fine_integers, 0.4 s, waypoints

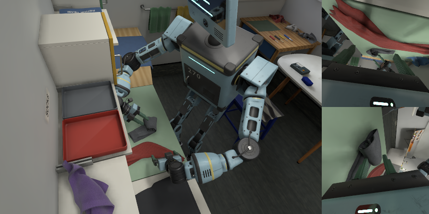R 423 -115 57, -49 68 -54, -52 28 81, 41. L 502 134 80, -35 -66 -67, 88 -48 0, 110. Base. Camera 910 406 1012, -51 -42 -75, -72 69 10
42329,-11530,5713,11212,-23705,-14013,4127,50201,13440,7956,21815,12966,-9752,11000,0,0,0

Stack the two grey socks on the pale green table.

39888,-12010,6713,10683,-27152,-13969,4827,50158,13437,7885,21817,12975,-9767,11000,-2,0,0
